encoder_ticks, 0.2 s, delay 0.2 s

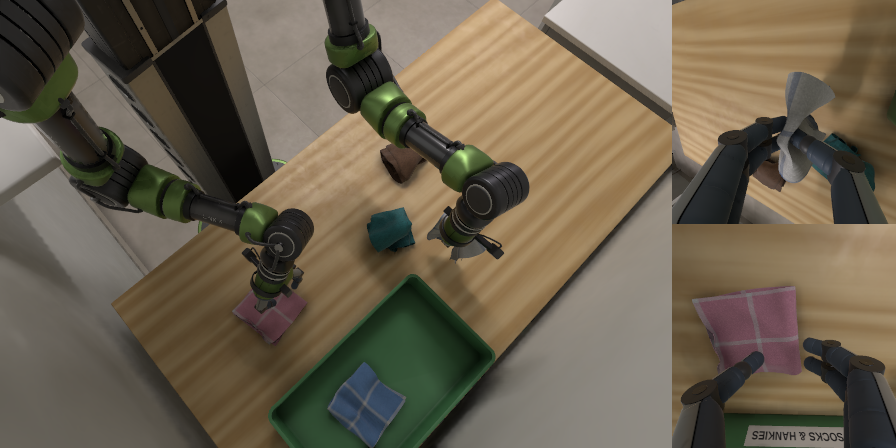R joints -23 -19 112 -40 -104 -74, 334 -194 836, 5 -1 -100, -2 100 -1, 42, tips 0 -31 145, 12 29 146, -12 29 147. L joints -12 16 94 15 -108 99, 550 152 942, 6 43 -90, -12 -89 -44, 0, tips 0 11 144, 12 -3 146, -12 -3 147. Torso joints 703. Base. Camera 526 -238 1750, -21 25 -94, 75 66 1
1792,1834,3322,1597,867,1209,42,0,-31,145,12,29,146,-12,29,147,1907,2228,3115,2217,823,3176,0,0,11,144,12,-3,146,-12,-3,147,703,0,0,2048

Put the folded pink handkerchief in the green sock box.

1791,1833,3317,1602,865,1208,43,0,-31,146,12,29,146,-12,29,147,1907,2228,3115,2217,822,3177,0,0,-12,132,12,15,136,-12,17,136,703,0,0,2048
